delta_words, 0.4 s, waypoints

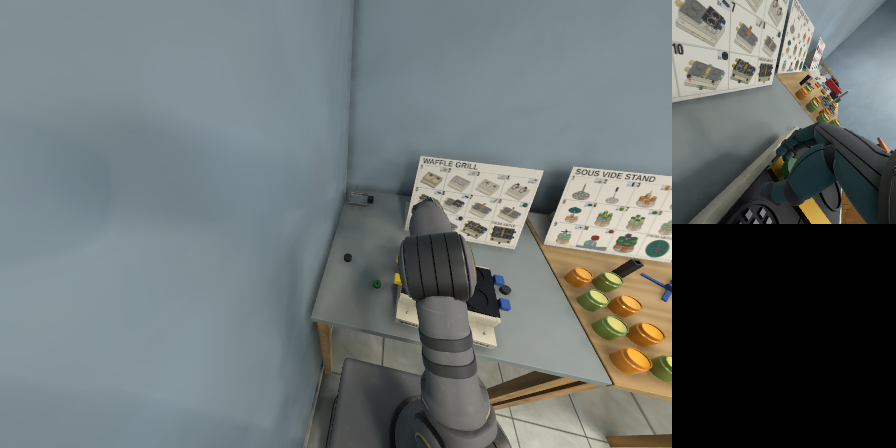R 347 584 439, 0 100 1, 99 0 -11, 37, tips 13 14 105, 20 64 106, 6 65 106. Base. Camera 694, 0 71 70, 100 0 0

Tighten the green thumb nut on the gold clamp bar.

R right 18 near 46 tipaway 0 close 1t500500500i500499500m499499500
